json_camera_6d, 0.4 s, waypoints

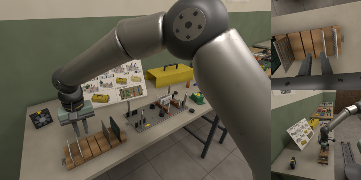R -205 160 525, 2 86 51, -89 25 -39, 19. Base. Camera 511, -1 -86 -51
{"arm": {"position": [-0.205, 0.160, 0.525], "rotation": [0.464, 0.442, -0.768, -0.886, 0.248, -0.393], "gripper": 0.019}, "base": [0.000, 0.000, 0.000]}

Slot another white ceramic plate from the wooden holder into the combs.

{"arm": {"position": [-0.224, 0.184, 0.521], "rotation": [0.526, 0.422, -0.739, -0.850, 0.277, -0.448], "gripper": 0.019}, "base": [0.000, 0.000, 0.000]}
